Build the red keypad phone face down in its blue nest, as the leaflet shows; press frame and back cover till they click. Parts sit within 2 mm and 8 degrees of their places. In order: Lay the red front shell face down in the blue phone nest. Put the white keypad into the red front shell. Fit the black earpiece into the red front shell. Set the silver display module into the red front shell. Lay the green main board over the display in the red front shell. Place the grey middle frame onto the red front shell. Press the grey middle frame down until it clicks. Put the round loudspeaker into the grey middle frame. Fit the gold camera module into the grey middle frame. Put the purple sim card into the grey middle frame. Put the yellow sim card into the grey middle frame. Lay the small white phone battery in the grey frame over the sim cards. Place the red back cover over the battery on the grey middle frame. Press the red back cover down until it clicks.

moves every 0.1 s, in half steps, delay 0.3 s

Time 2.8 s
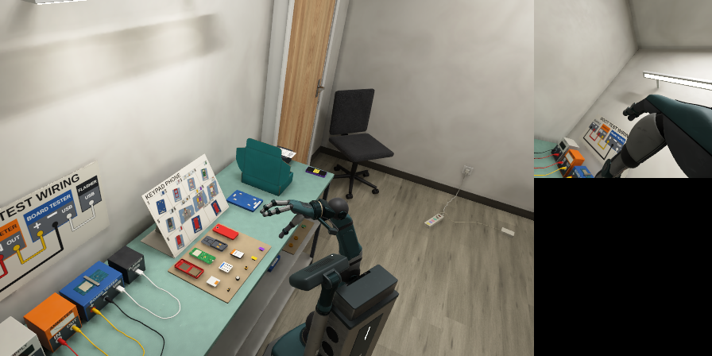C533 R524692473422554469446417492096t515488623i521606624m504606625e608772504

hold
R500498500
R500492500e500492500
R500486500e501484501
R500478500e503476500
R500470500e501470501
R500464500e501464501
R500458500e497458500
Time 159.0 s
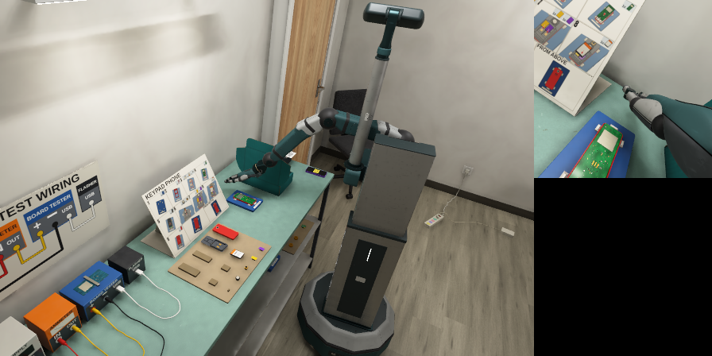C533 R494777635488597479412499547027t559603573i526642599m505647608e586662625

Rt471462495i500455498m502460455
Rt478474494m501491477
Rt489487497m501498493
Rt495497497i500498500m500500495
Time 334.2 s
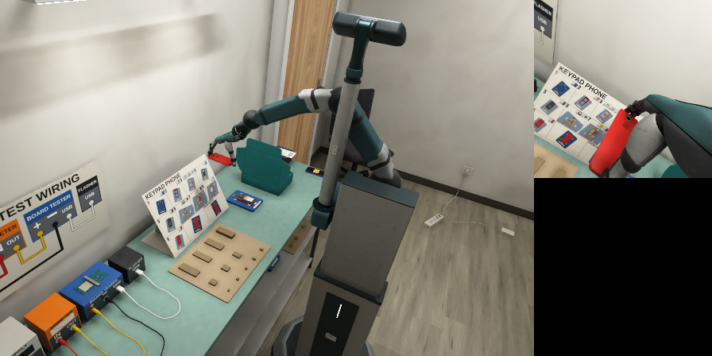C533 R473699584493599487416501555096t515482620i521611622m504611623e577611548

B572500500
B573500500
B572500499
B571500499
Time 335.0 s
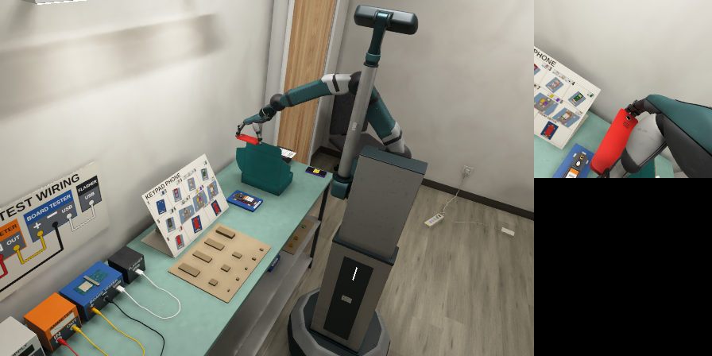C533 R500699636493599487416501555096t515483620i522612621m504611623e604611599

B544500500
B535500500
B526500500
B518500500
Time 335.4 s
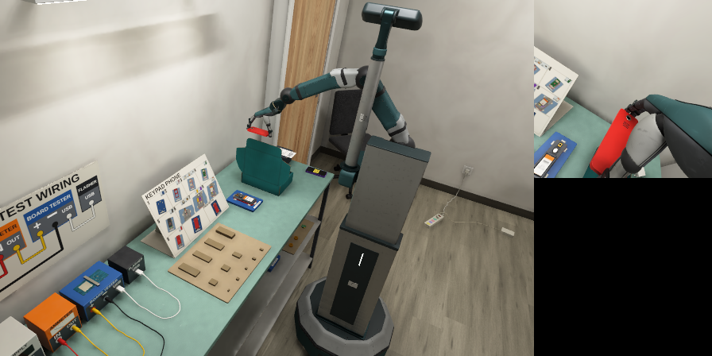C533 R511699657493599487416501555096t515483620i522612621m504611623e616611621

hold
B502500508
B499500524
R499500496 B500500543
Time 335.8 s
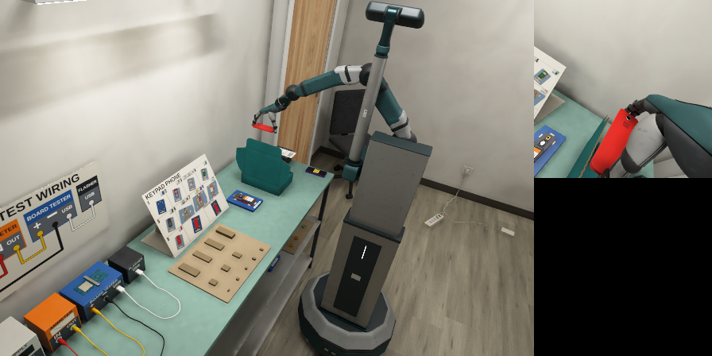C533 R517699668493599487416501555096t515483620i522612621m504611623e621611631

B500500556
Ri500495502 B500500559
R500498500 B500500551
B500500536
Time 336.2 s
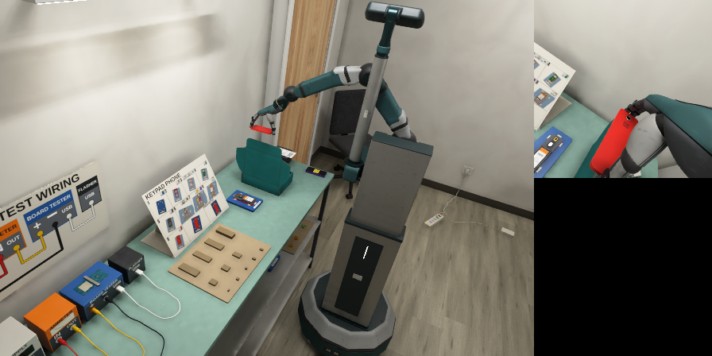C533 R513699658494599486413501550096t515483620i522612621m504611623e620611629

B500500517
R503500503
R503500503
hold
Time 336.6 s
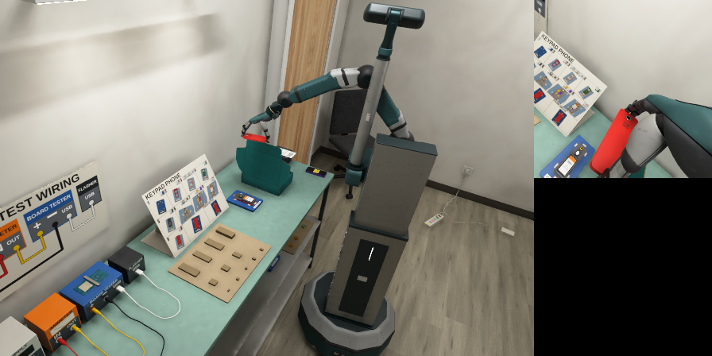C533 R506699635496599486407501536096t515483620i522612621m504611623e616611622

hold
hold
R500512500
R499530499499502501500
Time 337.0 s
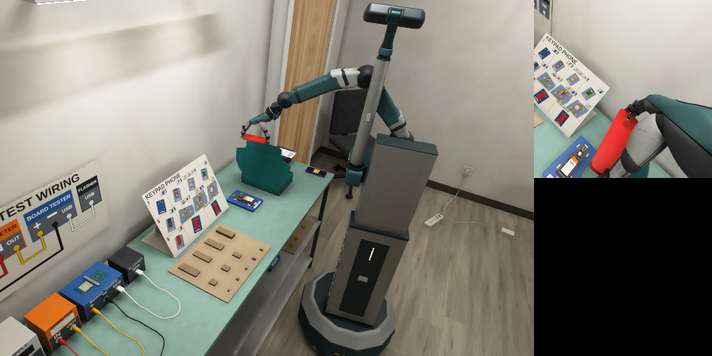C533 R506699635496599486407501536096t515483620i522612621m504611623e615611622

R496554496
R493572493497502503500
R490588493497504503500
R490598493496504504500
